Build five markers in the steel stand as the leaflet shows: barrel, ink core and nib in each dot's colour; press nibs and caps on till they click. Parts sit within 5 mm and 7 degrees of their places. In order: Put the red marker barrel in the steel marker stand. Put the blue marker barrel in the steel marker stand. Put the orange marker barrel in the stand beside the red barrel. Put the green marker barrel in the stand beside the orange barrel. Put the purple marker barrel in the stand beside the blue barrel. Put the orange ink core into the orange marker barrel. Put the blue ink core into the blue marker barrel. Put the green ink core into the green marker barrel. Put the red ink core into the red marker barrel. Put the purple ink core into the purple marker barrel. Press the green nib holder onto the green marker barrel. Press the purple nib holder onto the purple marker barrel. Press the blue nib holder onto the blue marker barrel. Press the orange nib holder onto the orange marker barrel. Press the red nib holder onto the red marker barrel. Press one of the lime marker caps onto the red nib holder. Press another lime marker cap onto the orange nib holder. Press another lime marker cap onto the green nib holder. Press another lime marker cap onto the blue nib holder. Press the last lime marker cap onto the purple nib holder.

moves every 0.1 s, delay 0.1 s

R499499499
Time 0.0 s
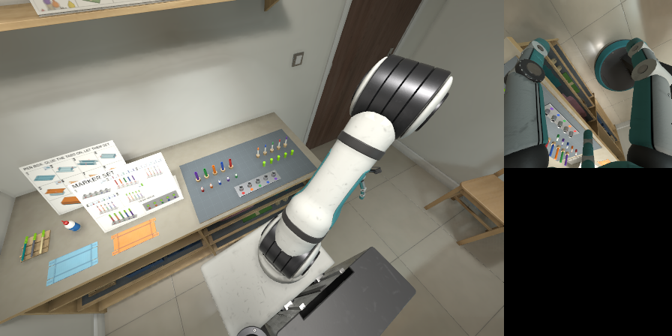C553 R597682361500600500416500445158t500410647i585472647m553573647r447573647l415472647e550542313

Ri502499499l498499499
Ri510497495l490497495
Ri519494490l481494490
Ri518494489l482494489
Ri517495487l483495487
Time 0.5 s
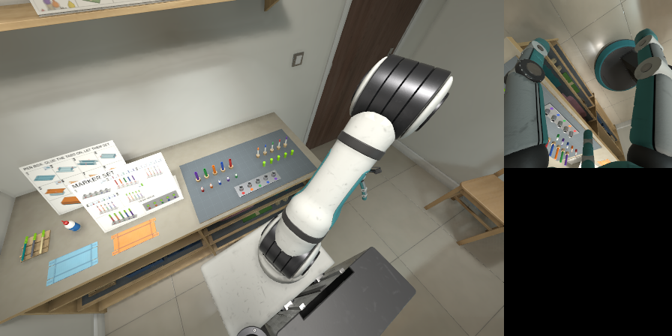C553 R597682361500600500416500445158t500410647i603466638m553573647r447573647l397466638e550542313

hold
Ri509497492l491497492
hold
Ri504498496l496498496
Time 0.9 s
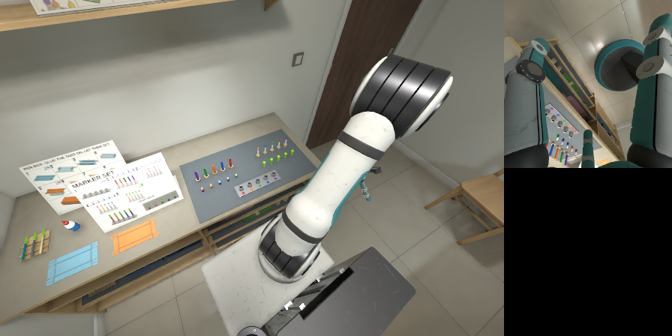C553 R597682361500600500416500445158t500410647i611464631m553573647r447573647l389464631e550542313

R492501502500502500500t500504500m498497500r502497500
R479503505500506500500t500507500m496494500r504494500
R465504508500511500500t500510500m494492500r506492500
R453505510500514500500t500510500m494492500r506492500
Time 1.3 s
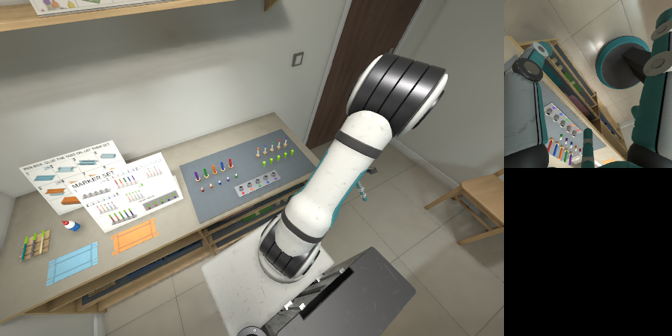C553 R589683363500600500412500453149t500418647i612463629m548566647r452566647l388463630e547542315

R447506511500516500500t500508500m494492500r506492500
R446506511500516500500t500506500m494492500r506492500
R446506510500516500500t500505500m494491500r506491500
R446506510501517500500t500506500m494491500r506491500
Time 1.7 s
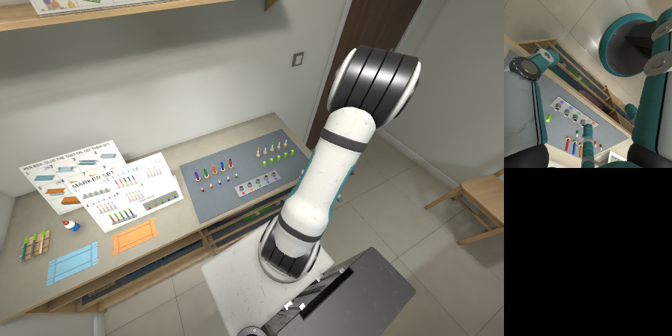C553 R566686368501600499403500475125t500427647i612463629m541556647r459556647l388463629e538540317

R446506509501517501500t500507500m494491500r506491500
R445506508500517501500t500508500m493491500r507491500
R445506507500516501500t500508500m493491500r507491500
R445506505500516501500t500508500m493491500r507491500
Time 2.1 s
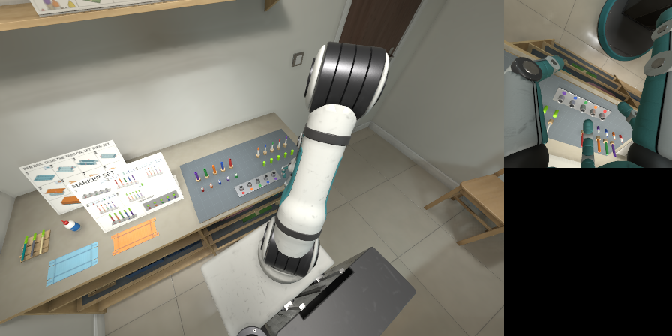C553 R546689371501600499400501498104t500436647i612463629m534547647r466547647l388463629e531540320

R446505503501517501500t500508500m493491500r507491500
R446505502501517501500t500508500m493491500r507491500
R445505500500516501500t500508500m493491500r507491500
R445505499500516501500t500509500m493490500r507490500
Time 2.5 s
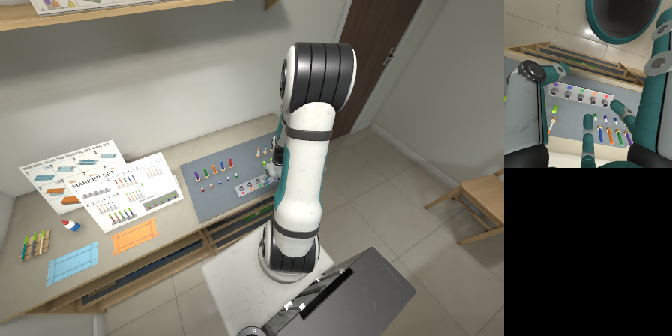C553 R519692373501600500403501525076t500447647i612463629m525535647r475534647l388463629e519540323

R445505498500517501500t500510500m493490500r507490500
R446506496500517501500t500511499m493490499r507490499
R446506494500516501500t500511499m496495499r504495499
R446505492501516501500t500511500m497495500r503495500
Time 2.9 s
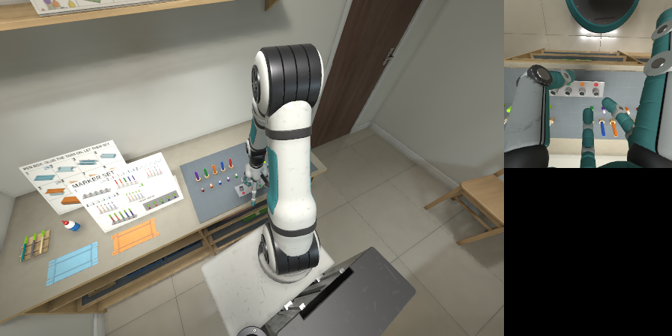C553 R496694371501600500412501548050t500460646i612463629m517524647r483524647l388463629e507542324

R446505491501517501500t500511500
R447506490500517502500t500506500m500499500r500499500
R447506490500517502500t500507497i498501502m495494497r505494497l502501502
R447506489500517501500t500501500i501500500m499500500r501500500l499500500
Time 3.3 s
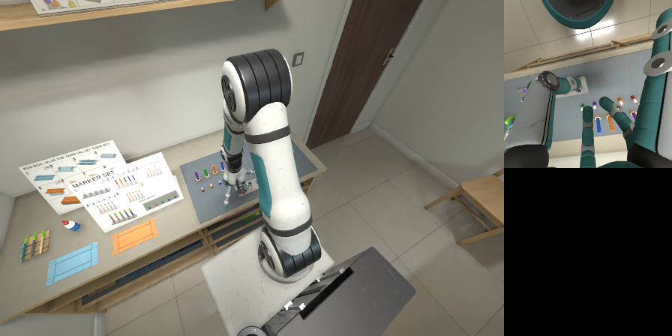C553 R472697367501600500427500569037t500471646i612463630m515521646r485520646l388463630e495545324

R451506488500515501500t500503501
R458505489499513501500t500505498i499501501m498497498r502497498l501500501
R468504493499510501500t500500501i500501500m501501500r499501500l500500499
R478502495500507501500t500499500i501500499m501500500r499500500l499500499
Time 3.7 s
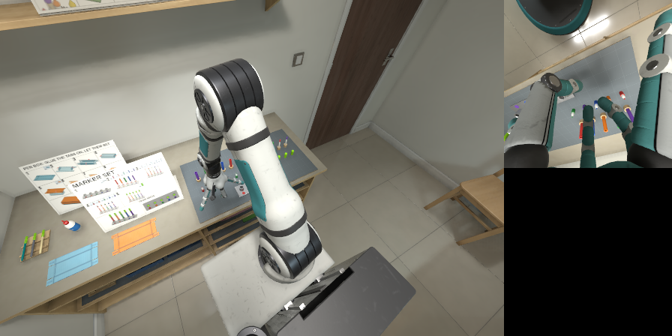C553 R454699363501600500442501582031t500475645i610465632m513519645r487519645l389464631e485548324

R488501497500504501500t500499501i504498496m502502501r498502501
Ri504498496
Rt500501501i503499497l497499497
Ri500500499
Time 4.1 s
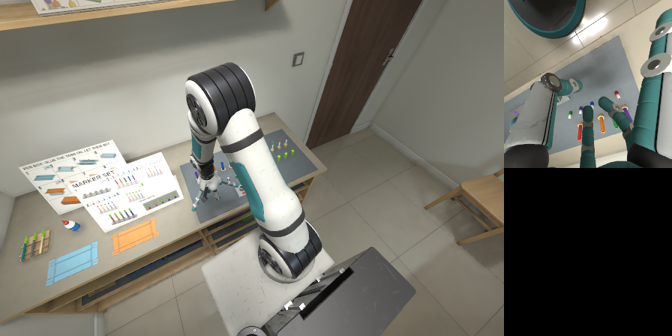C553 R450700362500600500445500584035t500474646i613463629m515520646r485520646l389464631e483549323

hold
hold
Ri501500500
R502499499i500500501
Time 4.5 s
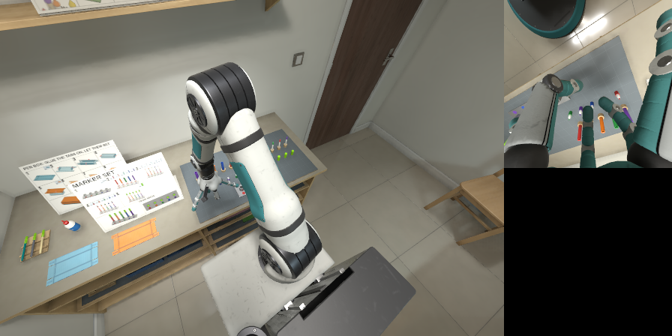C553 R450700362500600500445500583035t500474647i612464629m515520646r485520646l389464631e484549323

R503498499i500500501
hold
R501499500
hold
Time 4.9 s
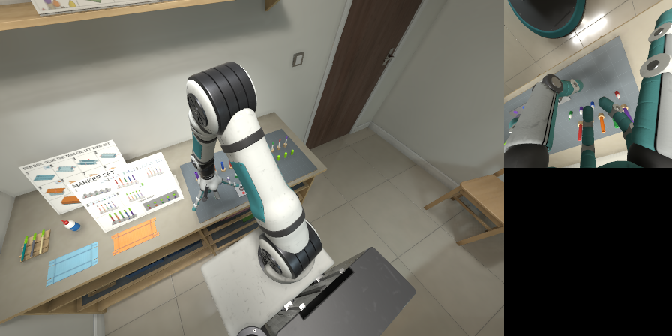C553 R451700362500600500445500583035t500474647i612464630m515520646r485520646l389464630e484549323

Ri502499498 B501499499
B505492496
B513480491
B521467485
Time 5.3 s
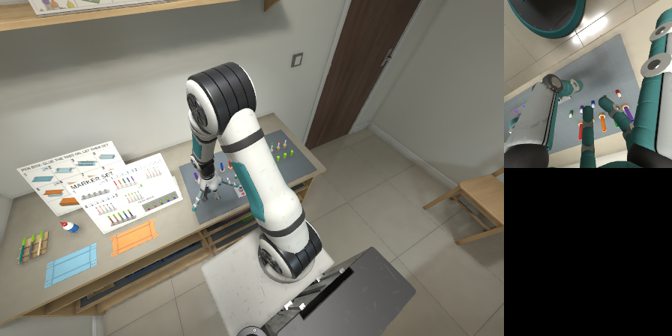C553 R451699363500600500445500583035t500474647i613463629m515520646r485520646l389464630e484549324

B527457481
Ri499500500 B530452479
B529453479
B526458480
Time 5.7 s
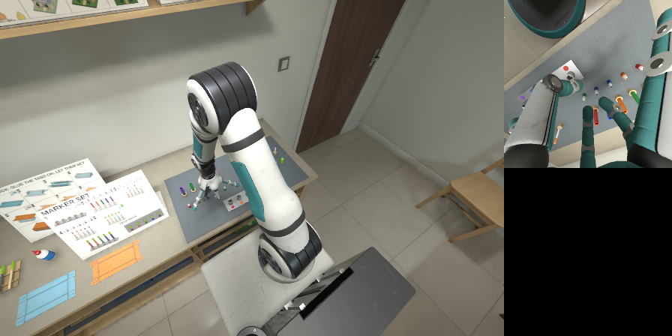C553 R451700362500600500445500584035t500474647i612463630m515520646r485520646l388464630e484549322

B520467484
Ri501500500 B513480490
Ri500500501
Ri500500501
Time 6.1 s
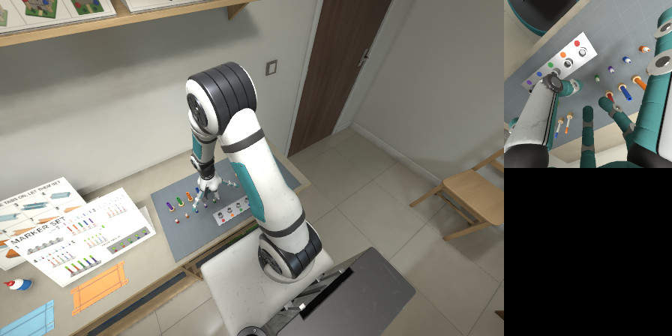C553 R450700361500600499445500583035t500474647i613463628m515520646r485520646l388464630e483549321

hold
hold
Ri501500499
hold
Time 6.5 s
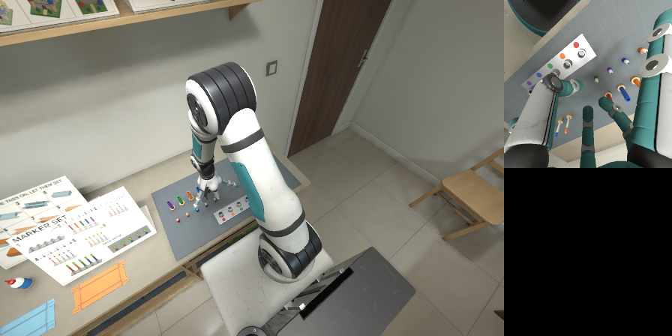C553 R450700362500600500445500583035t500474647i611464631m515520646r485520646l388464630e484549323

hold
hold
R496501508
R491505517
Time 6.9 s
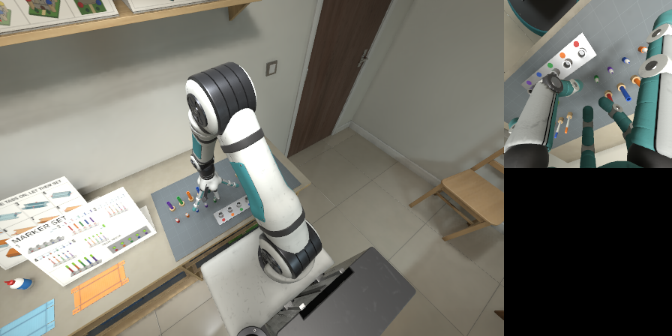C553 R450700362500600500445500583035t500474647i611464631m515520646r485520646l388464630e484549323

R486512525
R483518530
R482521532
R482522531
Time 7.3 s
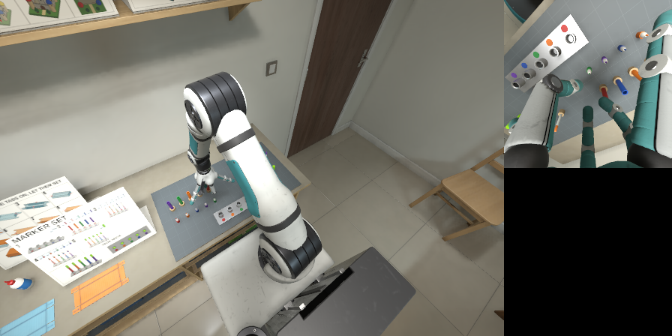C553 R443706374501600499445501583035t500474647i611464631m515520646r485520646l388464630e479556330

R482522531
R482523530
R485521526
R488519522
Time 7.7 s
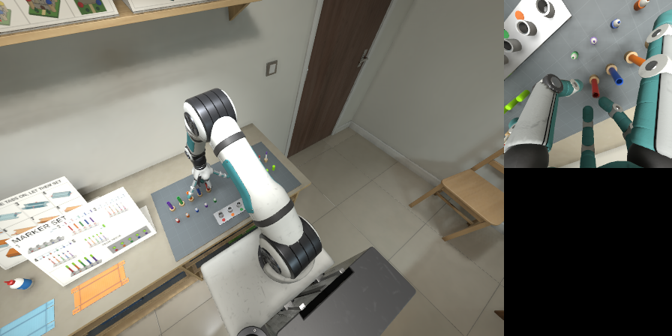C553 R435716387501600499445501583035t500474647i611464631m515520646r485520646l388464630e473570339

R492514515
R495510509
R498504504
hold
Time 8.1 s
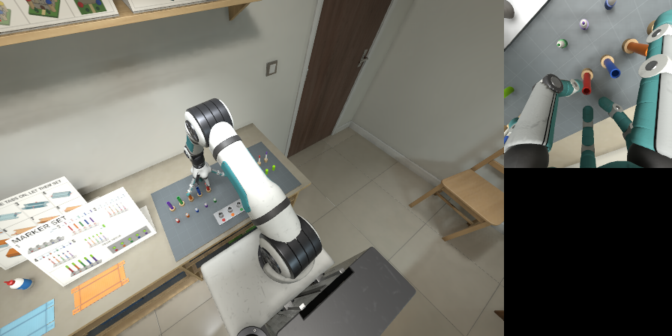C553 R432723393501600499445501583035t500474647i611464631m515521646r485520646l388464630e470579343

hold
hold
R502508500t500503500m500500501r500500501l499500499
R502517499t500506500m498497501r502497501
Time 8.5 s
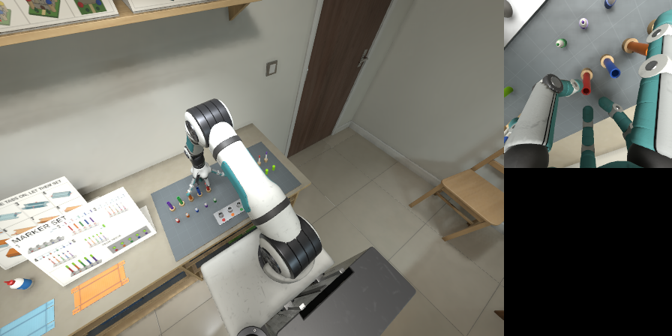C553 R431723393500600500445500583035t500474647i611464631m515521646r485521646l388464630e470579343

R502519499t500509499m495494500r505494500
R502514500t500510500m494491500r506491500l498499498
R502508499t500505500m493491500r507491500
Rt500505500m497495500r504495500
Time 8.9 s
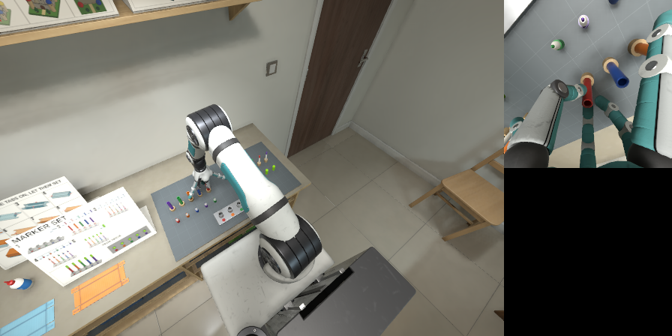C553 R432730393500600500445500583015t500485647i611464631m510513647r490513647l389464631e469585345

Rt500502499m499498499r501498499
Rt500507497i501500499m497496497r503496497l500500499
Rt500511493i498501502m494493494r506492494l503501503
Rt500513492i494502505m493491493r507490493l506502505
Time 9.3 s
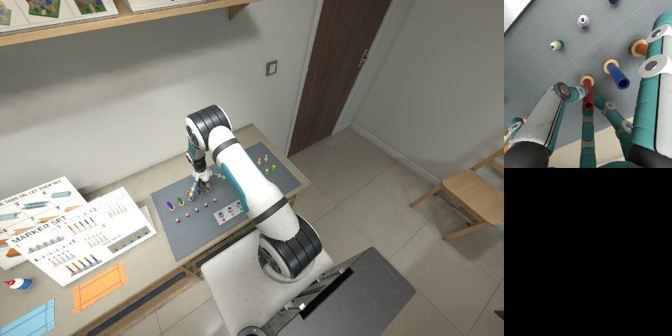C553 R432730393500600500445500583011t500487646i610464632m508511647r492511647l390464632e469585345

Ri493502506l507502505
Ri493502505l506502505
R501497500t500514492i494502504m492489493r508489492l506502504
R501488500t500517489i496501503m490487491r510486490l506502504
